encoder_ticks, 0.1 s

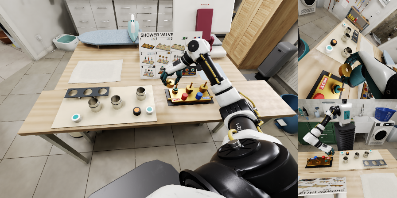R joints 26 51 94 84 -94 -50, 468 -403 142, 0 0 -100, 47 88 0, 38, tips 15 21 124, 24 73 125, 5 73 125, -10 43 56, -22 41 51. Torso joints 335. Base. Camera 81 -43 630, 54 -32 -78, -48 -88 2
2349,2632,3119,3001,978,1482,38,15,21,124,24,73,125,5,73,125,-10,43,56,-22,41,51,335,0,0,2048

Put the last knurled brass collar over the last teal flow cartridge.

2428,2617,2986,2987,896,1349,23,16,55,113,22,55,121,5,56,120,-10,43,55,-21,41,51,335,0,0,2048
